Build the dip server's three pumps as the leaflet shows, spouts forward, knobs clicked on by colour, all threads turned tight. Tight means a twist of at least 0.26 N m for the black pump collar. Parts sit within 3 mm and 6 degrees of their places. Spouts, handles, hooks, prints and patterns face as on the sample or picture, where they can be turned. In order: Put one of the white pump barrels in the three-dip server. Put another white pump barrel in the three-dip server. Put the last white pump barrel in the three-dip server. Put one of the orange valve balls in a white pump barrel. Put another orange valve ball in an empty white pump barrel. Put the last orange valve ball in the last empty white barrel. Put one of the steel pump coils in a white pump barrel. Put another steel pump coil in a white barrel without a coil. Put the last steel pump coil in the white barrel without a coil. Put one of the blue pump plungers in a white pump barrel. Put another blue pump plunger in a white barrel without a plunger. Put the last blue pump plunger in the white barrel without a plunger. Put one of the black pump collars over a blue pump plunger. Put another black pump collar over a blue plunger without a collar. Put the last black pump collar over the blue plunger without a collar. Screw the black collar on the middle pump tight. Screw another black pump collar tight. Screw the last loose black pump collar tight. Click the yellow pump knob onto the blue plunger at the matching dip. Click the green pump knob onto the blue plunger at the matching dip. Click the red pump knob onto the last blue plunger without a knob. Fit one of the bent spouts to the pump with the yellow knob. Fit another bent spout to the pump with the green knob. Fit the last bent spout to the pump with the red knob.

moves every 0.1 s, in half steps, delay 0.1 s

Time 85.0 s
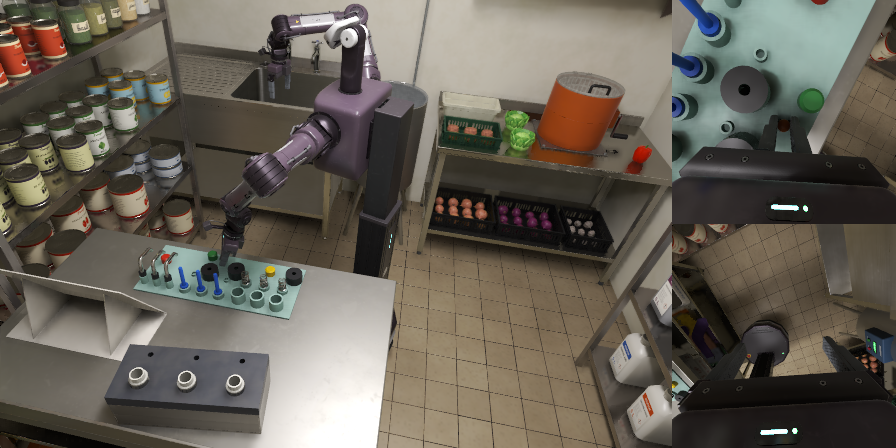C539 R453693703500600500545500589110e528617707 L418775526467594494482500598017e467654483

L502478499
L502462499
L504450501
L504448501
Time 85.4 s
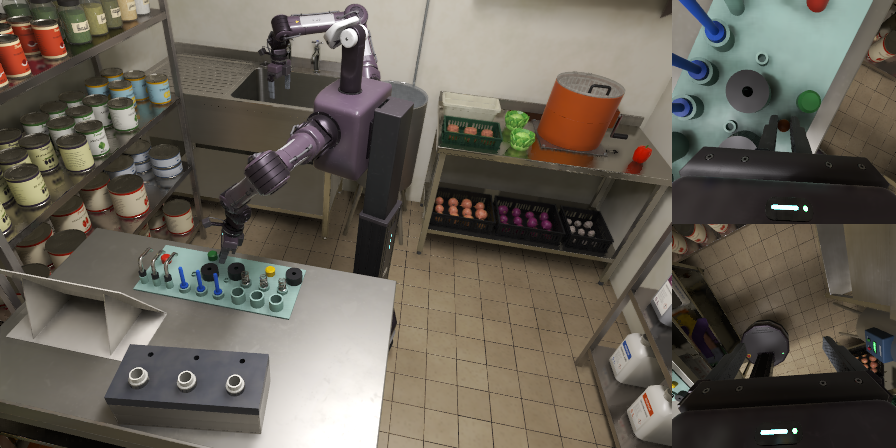C539 R453693703500600500545500589110e528617707 L418771526467594494482500598017e469651482

L502454499
L502468499
L503480501
hold
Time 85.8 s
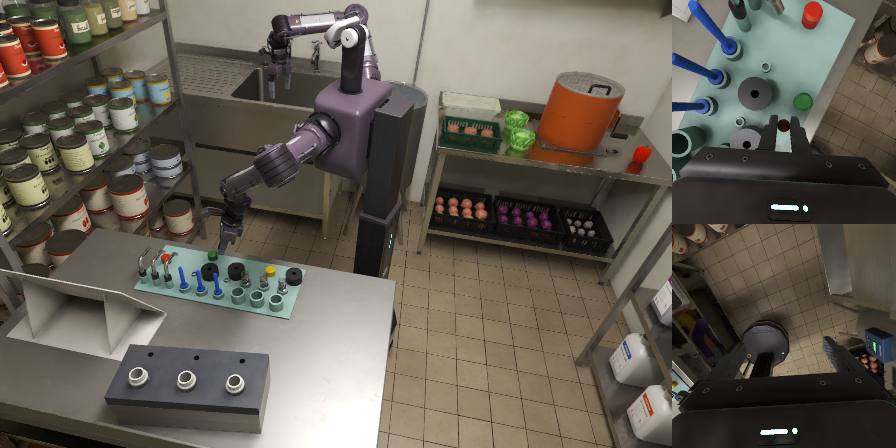C539 R453693703500600500545500589110e528617707 L418761526467594494482500598017e474646482

L500496500
hold
hold
hold
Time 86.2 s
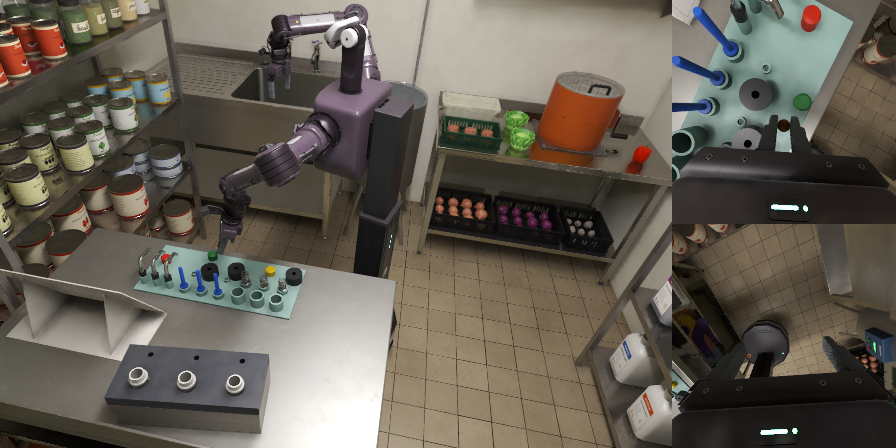C539 R453693703500600500545500589110e528617707 L418760526467594494482500598017e475646482

B496499499
B488496496
L506498500 B478494493
B470492491
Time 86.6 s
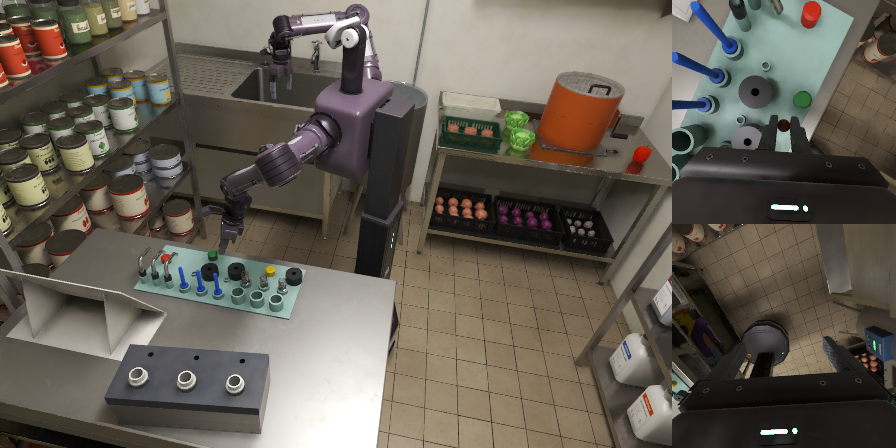C539 R456694703501600500546500589110e531617707 L420760527467594495483500599017e476646482

B462490488
B455487486
B449486484
B444485483
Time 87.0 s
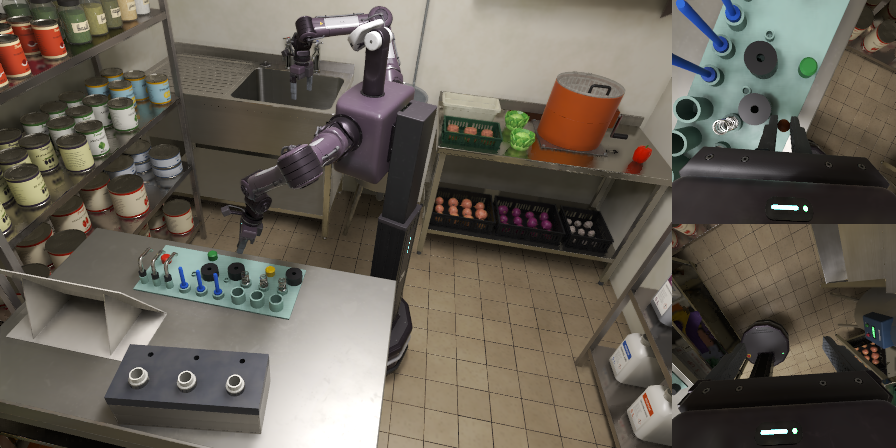C539 R483693702500600500550500587110e559617702 L439760527467594496487500599017e493645480

B440484481
B437483480
B435483480
B434483480
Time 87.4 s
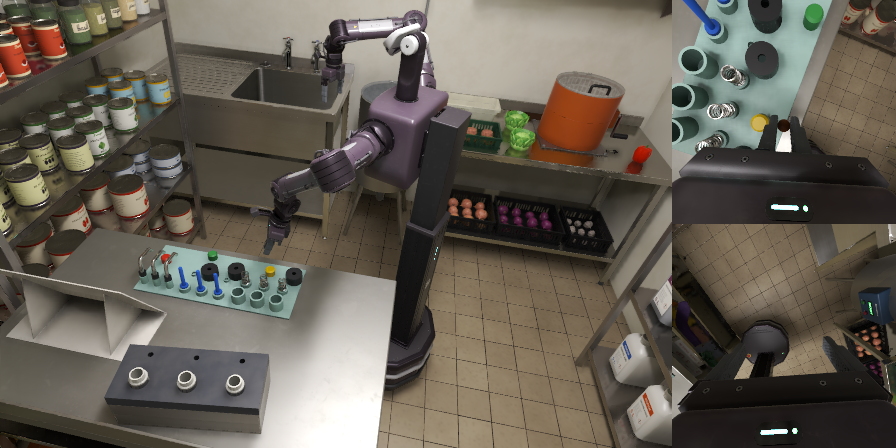C539 R513693699500600500554500584110e584617696 L460760527466594498493500600017e509646478

B434482479
B436483479
B440484481
B444485482
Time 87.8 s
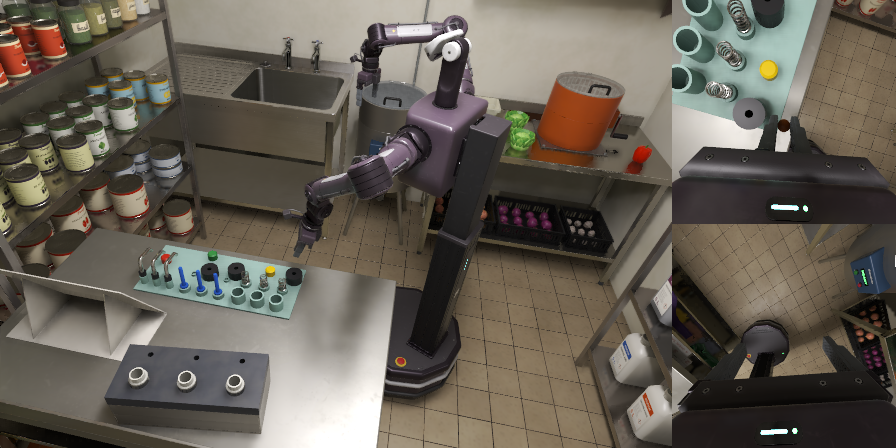C539 R549693693500600500559500580110e620617686 L485760525466594500499500600017e531646473

B448486484
B454488486
B461489488
B469491490
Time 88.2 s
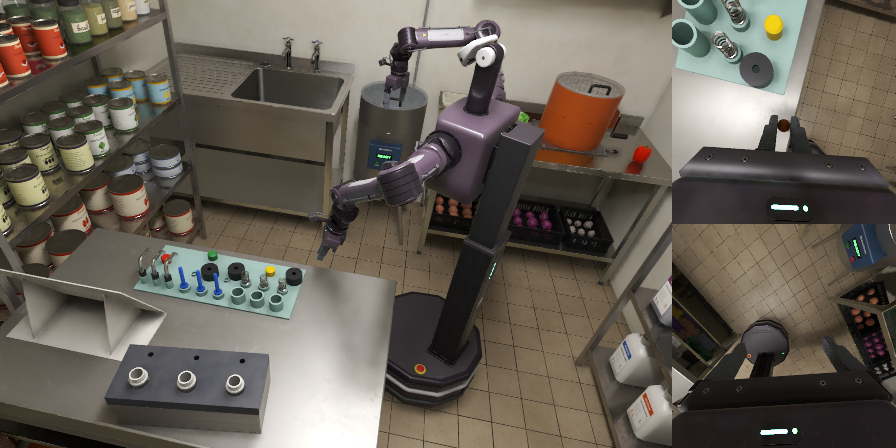C539 R576693688500600500563500578110e647617677 L504760523466594502504500600017e548646468

B477493493
B485496495
hold
B497502499
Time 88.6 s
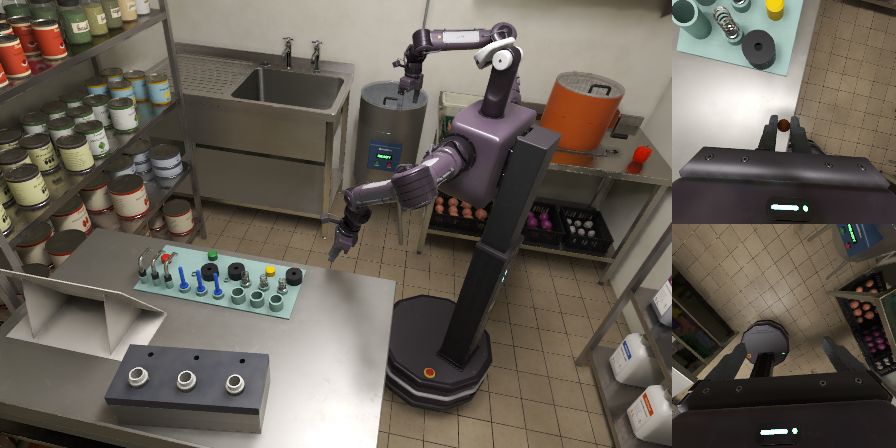C539 R588693685500600500565500576110e660617672 L512760522466594502506500600017e556646466

B494507498
B489513495
B484519493
B478524492
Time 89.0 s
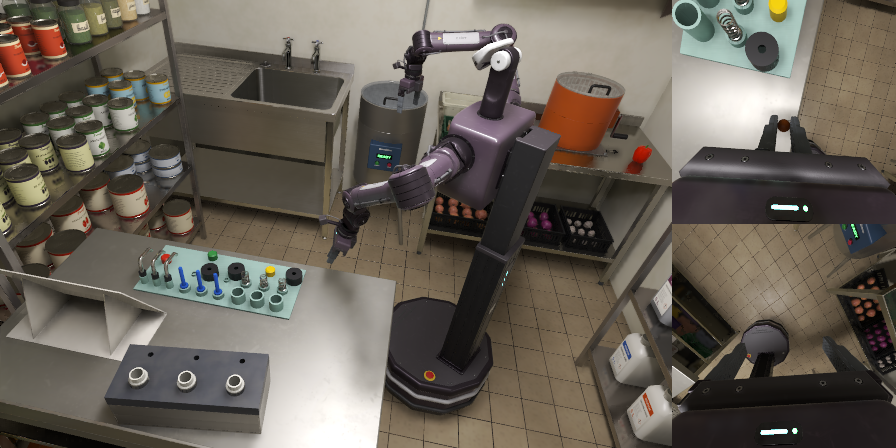C539 R588694682500600500566500576110e662617668 L511760519467594502507500600017e556646462

B474529491
B470534489
B467538487
B465542485
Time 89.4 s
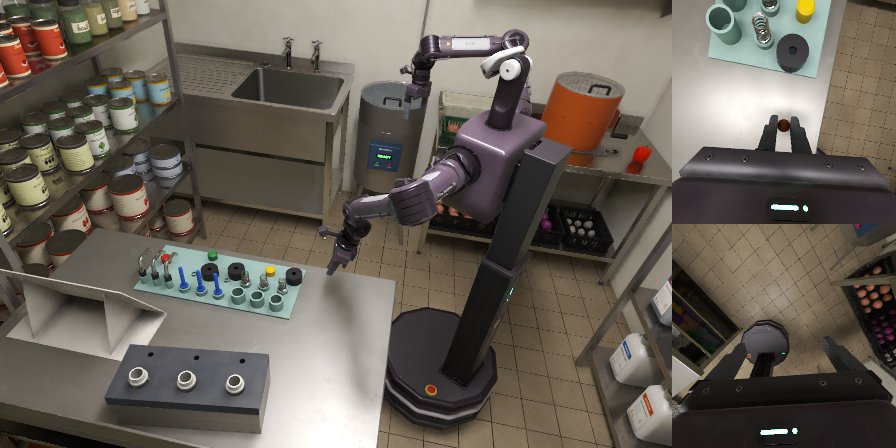C539 R593693664500600500568500574110e665617650 L510760504466594503510500600017e553645448

B462545485
B459548484
B457550483
B456552482
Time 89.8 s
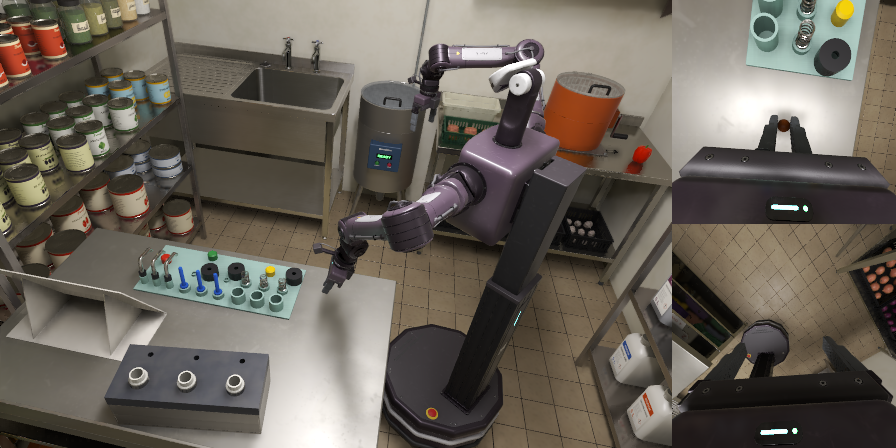C539 R597693639500600500571500570110e669617623 L507760483467594505515500599017e548646426

B455553482
B455553482
B455553482
B455553482
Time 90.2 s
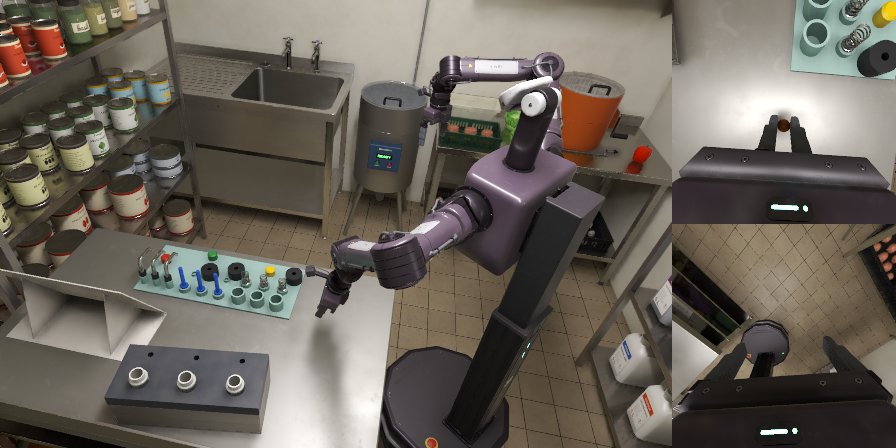C539 R601693610500600500575500566110e672617591 L503760460467594507520500598017e540646401

B456552482
B458549483
B460547485
B462544486
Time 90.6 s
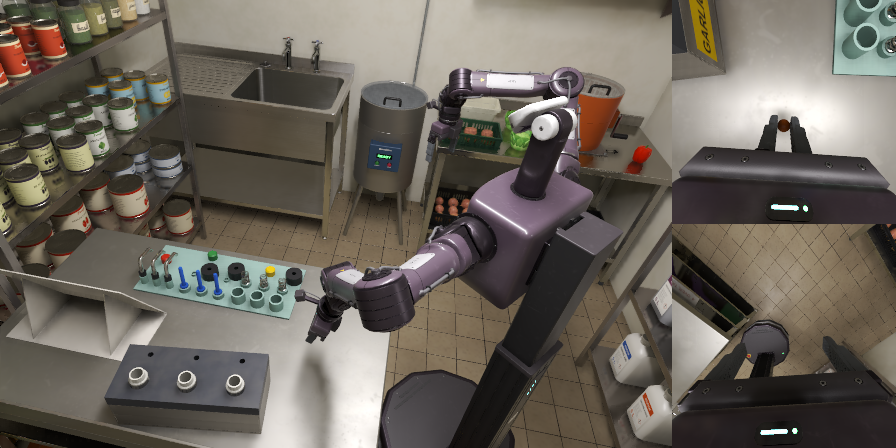C539 R604693583500600500579500562110e673617559 L497760437468594509526500597017e531646377

B466540486
B469536487
B473532489
B477527491
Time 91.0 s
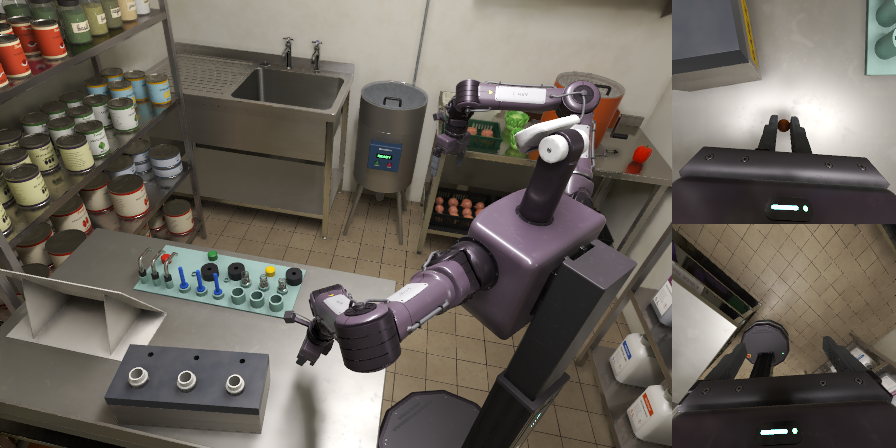C539 R604693561500600500581500559110e673617533 L492760421468594510530500596017e523646358

B481522492
B485516494
B490511496
B495506498
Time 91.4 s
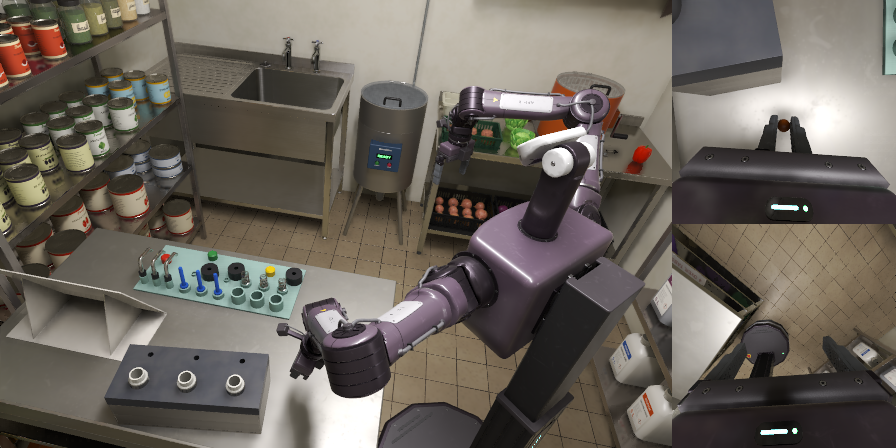C539 R604693550500600500582500557110e672617519 L489760412468594511532500595017e518646347

hold
hold
hold
hold
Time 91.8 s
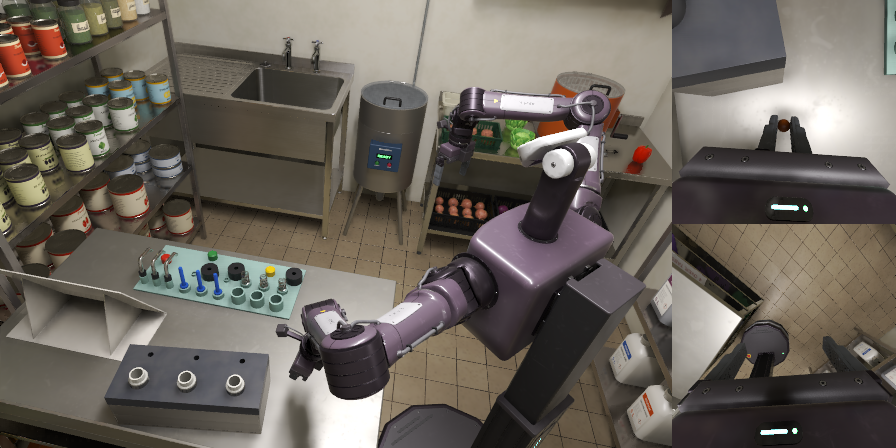C539 R605693550500600500582500557110e672617517 L489760412468594511532500595017e517646346

hold
hold
hold
hold
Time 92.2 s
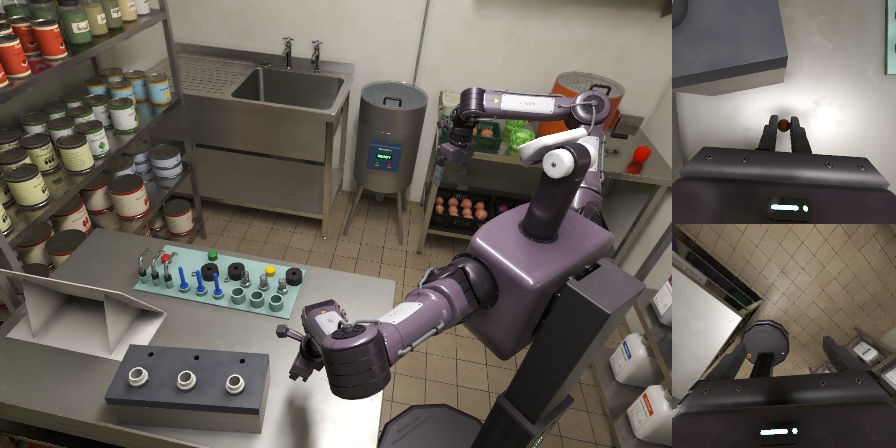C539 R605693549500600500582500557110e672617517 L489760411468594511532500595017e518646346

L502496499
L502484499
L499468498
L490442495
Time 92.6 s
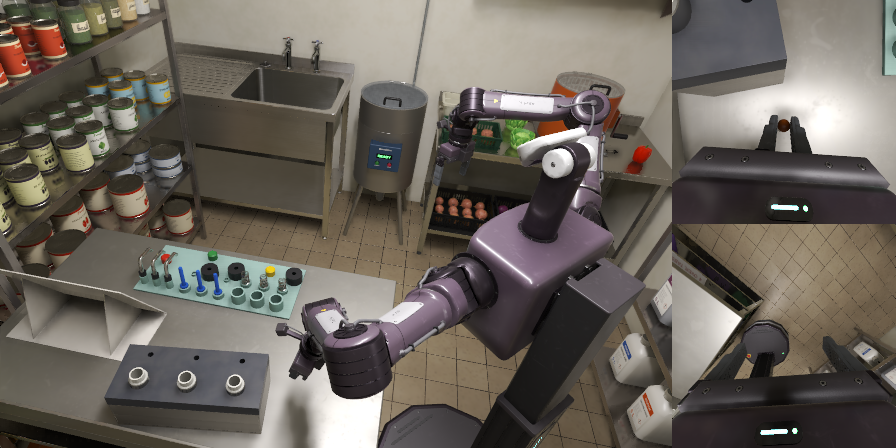C539 R604693549500600500582500557110e672617517 L489758411468594511532500595017e518645345

L479422492
L458418487500502500500
L437426483
L421442478500502500500
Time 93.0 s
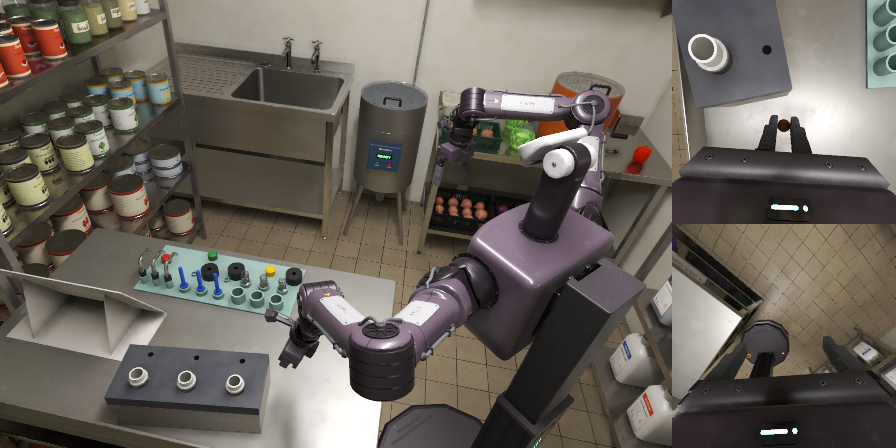C539 R605693549500600500582500557110e672617517 L481742409468594511533500595017e526639341

L410458475500504500500
L403472473
L403482473499502503500
L402488471499504503500
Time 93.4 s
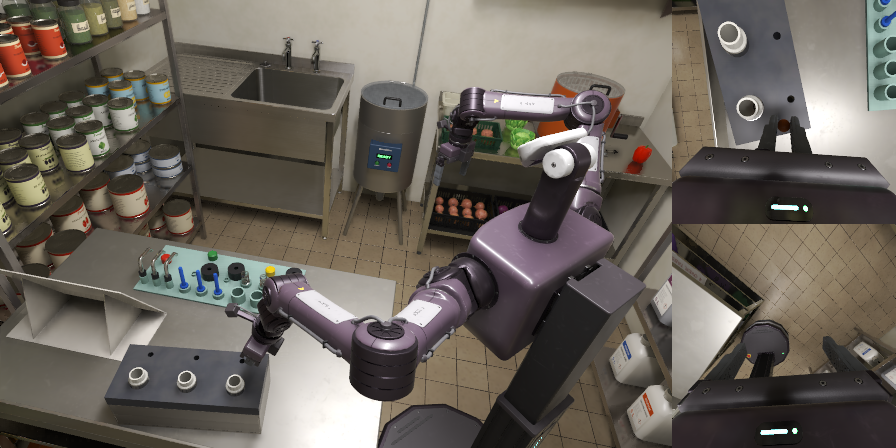C539 R604693549500600500582500557110e672617517 L461734403469594512535499594017e527638341

L402490471
L403492473501504502500
L407494474
L419498476501502502500
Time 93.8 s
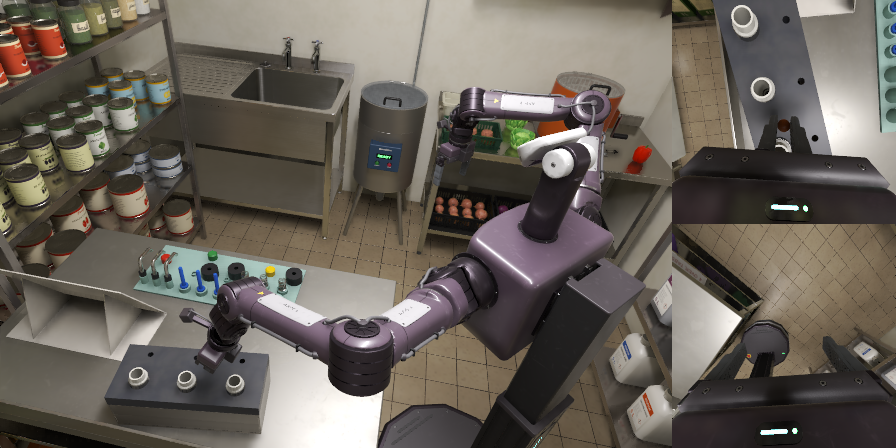C539 R604693549500600500582500557110e672617517 L439732397469594513538500593017e519643345

L435502481
L460506488499502503500
L483508493
L494504496
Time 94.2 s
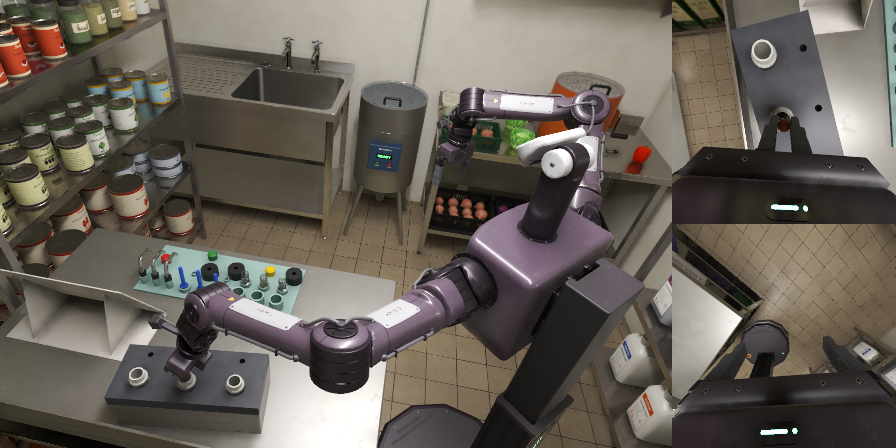C539 R604693549500600500582500557110e673617517 L426734394469594513539500592017e512648350

hold
hold
hold
hold
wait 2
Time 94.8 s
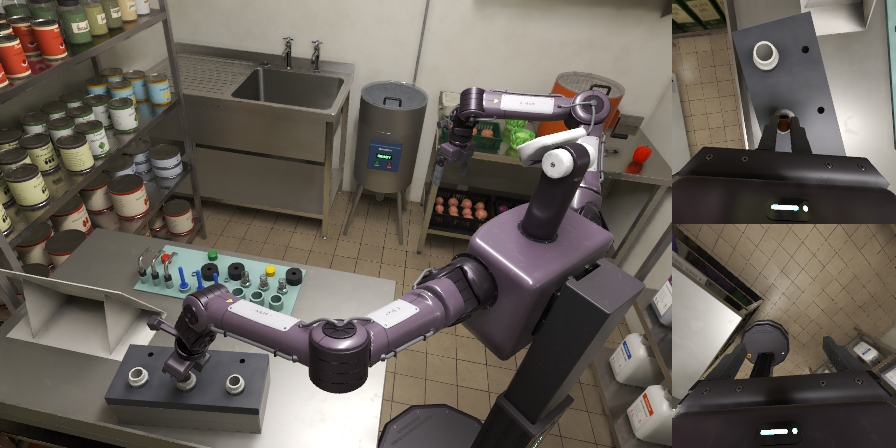C539 R605693549500600500582500557110e673617517 L425734393468594513539500592017e512649350

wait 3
L504496501
hold
hold
L504498499
hold
L504504499
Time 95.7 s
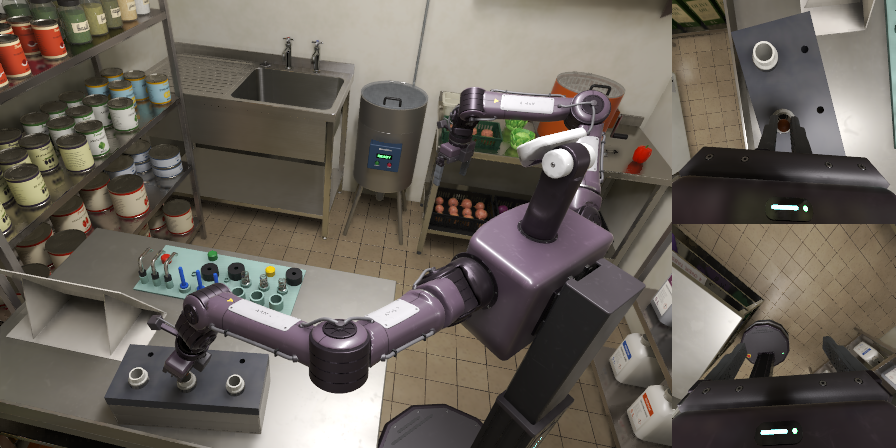C539 R605693549500600500582500557110e673617517 L426734394468594513539500592017e512649350

L503508501
L503510501
L504508501500500500516
L504504499
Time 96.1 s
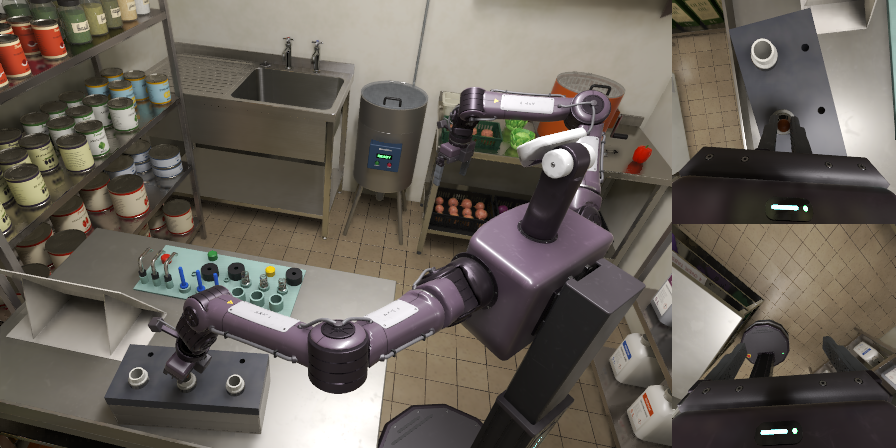C539 R604693549500600500582500557110e673617517 L425736394468594513539500592017e511650350

hold
hold
hold
hold
